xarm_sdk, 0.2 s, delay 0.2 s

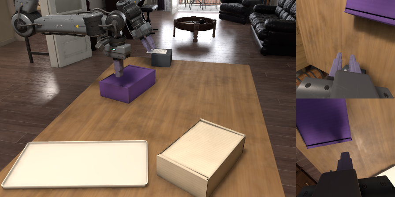R 307 -144 144, 0 0 -100, 100 -2 0, 0. L 257 221 146, 51 5 -86, -85 -5 -52, 21. Base. Camera 902 -964 552, -43 77 -46, 87 49 -1
right.set_servo_cartesian([307.4, -143.9, 144.2, 179.7, 0.1, 89.1])
right.set_gripper_position(0)
left.set_servo_cartesian([257.1, 220.8, 145.8, -148.9, 1.2, -85.9])
left.set_gripper_position(188)
base.move(0.0, 0.0, 0.0)

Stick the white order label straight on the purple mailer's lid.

right.set_servo_cartesian([307.0, -143.7, 144.2, 179.7, 0.1, 89.1])
left.set_servo_cartesian([197.1, 265.0, 135.8, -137.8, 1.8, -79.9])
left.set_gripper_position(215)
base.move(0.1, 0.0, 0.0)
